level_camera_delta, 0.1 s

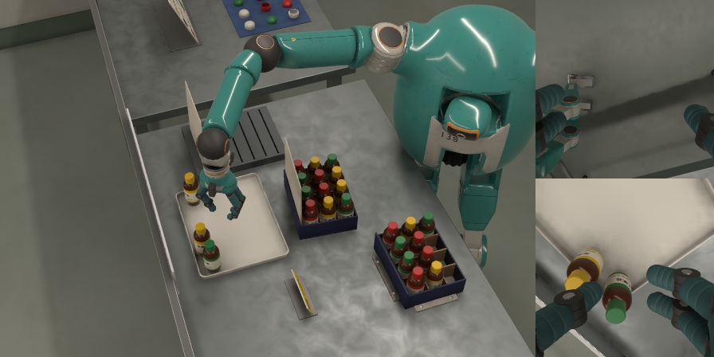R -171 1445 1172, 0 100 1, 95 0 -32, 33, tips 0 -26 145, 12 24 147, -12 25 146. L 908 1332 1133, 0 100 0, -9 0 -100, 90, tips 0 54 146, 12 -53 147, -12 -53 147. Base. Camera 1619, -3 75 66, 100 4 0

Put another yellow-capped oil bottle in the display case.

R452515498500498501499t500500500i500501500m500500500 L500500500500500500500 B500500500
